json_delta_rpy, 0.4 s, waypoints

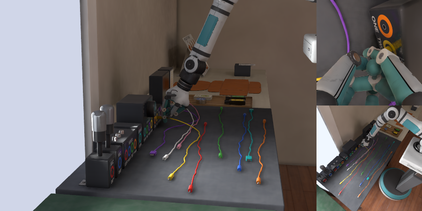R 701 60 33, 46 1 -89, 28 -95 14, 11, tips 0 15 123, 1 -5 145, 1 6 144, 16 -12 101, 22 8 78. Base. Camera 359 1984 519, 19 -96 -21, -98 -19 0

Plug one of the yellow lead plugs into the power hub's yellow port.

{"arm": {"position": {"x": 2.1, "y": 0.0, "z": 2.0}, "rotation": {"roll": -0.1, "pitch": -0.6, "yaw": 0.2}, "grip": 0.16, "thumb": {"thumb_x": 0.0, "thumb_y": 13.3, "thumb_z": -23.0}, "index": {"index_x": -1.8, "index_y": 8.2, "index_z": -2.2}, "middle": {"middle_x": 5.7, "middle_y": -18.6, "middle_z": -8.4}, "ring": {"ring_x": -3.5, "ring_y": -5.6, "ring_z": -7.6}, "little": {"little_x": -2.5, "little_y": -1.5, "little_z": 15.5}}, "base": {"forward": 0.3, "left": 0.1, "turn_left": 0.0}}
